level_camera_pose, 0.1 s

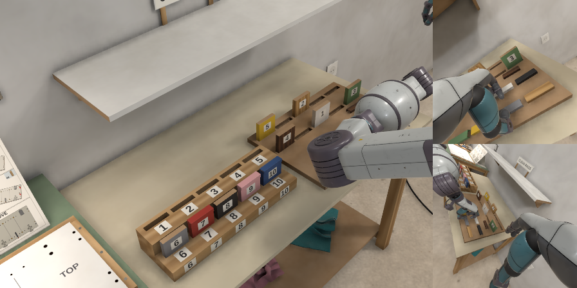R 740 743 1473, 0 100 0, -99 0 13, 119, tips 21 -14 152, 30 130 154, 6 130 155. L 487 1016 1274, 0 100 0, 67 0 -74, 17, tips 24 -32 134, 26 -84 135, 9 -55 92. Base. Camera 1824, -4 64 77, 100 7 0
R685686618500600500401500513119t500500500i500500500m500500500 L622754568500600500567500426017t500500500i500500500m500500500 B500500500

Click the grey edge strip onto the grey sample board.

L622755568500600500567500426017
